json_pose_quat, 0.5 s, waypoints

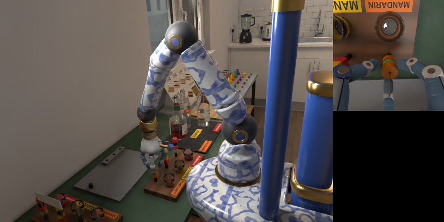R 402 20 96, 0 0 -100, 50 87 0, 36, tips 0 -26 147, 22 13 147, -22 13 146. Base. Camera -103 709 707, 48 -79 -39, -87 -48 -9
{"arm": {"position": [0.402, 0.020, 0.096], "rotation": [0.000, 0.256, 0.967, -0.001], "gripper": 0.036, "thumb": [0.000, -0.026, 0.147], "index": [0.022, 0.013, 0.147], "middle": [-0.022, 0.013, 0.146]}, "base": [0.000, 0.000, 0.000]}

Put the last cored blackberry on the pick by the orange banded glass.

{"arm": {"position": [0.416, 0.028, 0.151], "index": [0.023, 0.013, 0.147]}}
